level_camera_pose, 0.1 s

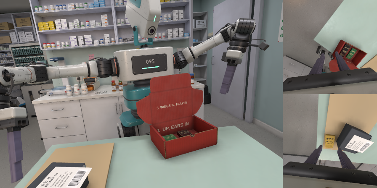R -366 263 315, 12 93 -35, 99 -9 11, 67. L 350 181 662, -23 97 4, -60 -11 -79, 46. Base. Camera 1242, -2 24 97, 100 9 0
R408566329512593465599491511067 L588545416477597504440489421046 B500500500

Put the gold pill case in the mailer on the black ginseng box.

R408573329512593466599492512067
